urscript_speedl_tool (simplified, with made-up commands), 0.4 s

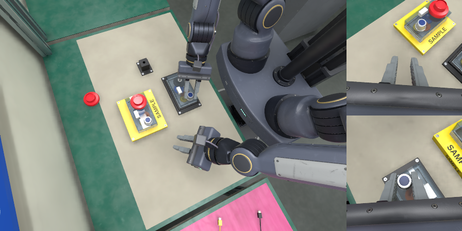R 111 621 279, -2 80 -60, -100 0 3, 24. L 61 564 88, -62 74 25, 37 0 93, 23. Camera 687, 7 95 30, 100 -7 0

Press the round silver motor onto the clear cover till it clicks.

right: speedl(in_tool([-0.015, -0.002, 0.017, 0.00, 0.00, 0.00]), a=5)
right: rq_move(255)
left: speedl(in_tool([0.000, 0.002, -0.001, 0.00, 0.00, 0.00]), a=5)
left: rq_move(202)
